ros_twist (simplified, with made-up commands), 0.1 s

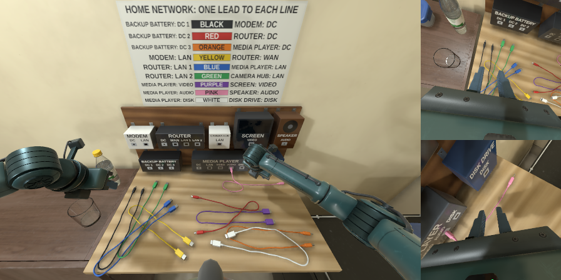R 575 -222 95, 39 -36 -85, -69 -72 -1, 25. L 413 319 216, 49 1 -87, 1 -100 0, 30. Base. Head 0 34. Camera 118 0 589, 83 0 -56, 0 -100 0

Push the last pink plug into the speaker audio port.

right_twist: {linear: {x: 0.017, y: -0.108, z: -0.005}, angular: {x: 0.01, y: 0.04, z: -0.72}}
right_gripper: {position: 0.025}
left_twist: {linear: {x: 0.000, y: 0.000, z: 0.000}, angular: {x: 0.00, y: 0.00, z: 0.00}}
left_gripper: {position: 0.030}
cmd_vel: {linear: {x: 0.000, y: 0.000}, angular: {z: 0.00}}
head: {pan: 0.00, tilt: 0.00}
